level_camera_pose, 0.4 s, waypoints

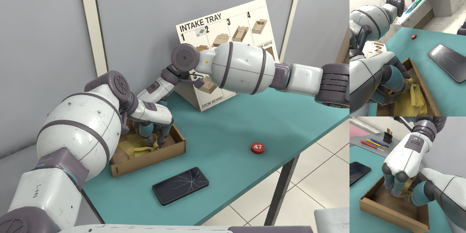R -83 677 729, -6 99 -13, -91 -11 -40, 0, tips 22 60 150, 23 81 153, 9 56 79. L -59 672 672, -4 100 8, -90 0 -43, 0, tips 17 -48 153, 28 -64 155, 9 -56 79. Base. Camera 710, 0 65 76, 100 1 0
R479669432494599487409489460000t500500500i500500500m500500500 L485668418496600508410500457000t500500500i500500500m500500500 B500500500

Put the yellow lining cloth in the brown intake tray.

R479669432494599487409489460018t499469502i499506501m500499511 L485668418496600508410500457018t504519501i494477501m500501513
